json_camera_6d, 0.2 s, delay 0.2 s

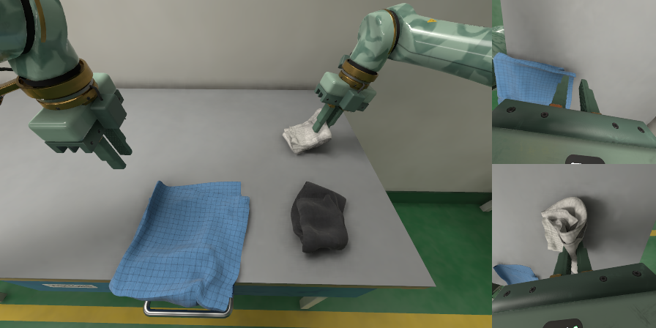R 187 -91 500, -28 66 70, 95 10 28, 11. L -218 -14 347, 0 60 80, 0 -80 60, 21. Base. Head 0 48. Camera 515, 0 -67 -74
{"right": {"position": [0.187, -0.091, 0.500], "rotation": [-0.116, -0.743, 0.659, 0.953, 0.104, 0.285], "gripper": 0.011}, "left": {"position": [-0.218, -0.014, 0.347], "rotation": [-1.000, -0.003, 0.003, 0.004, -0.802, 0.598], "gripper": 0.021}, "base": [0.000, 0.000, 0.000], "head": [0.000, 0.839]}

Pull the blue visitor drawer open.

{"right": {"position": [0.168, -0.110, 0.475], "rotation": [-0.094, -0.748, 0.658, 0.972, 0.075, 0.224], "gripper": 0.006}, "left": {"position": [-0.218, -0.014, 0.347], "rotation": [-1.000, -0.003, 0.003, 0.004, -0.802, 0.598], "gripper": 0.021}, "base": [0.000, 0.000, 0.000], "head": [0.000, 0.838]}
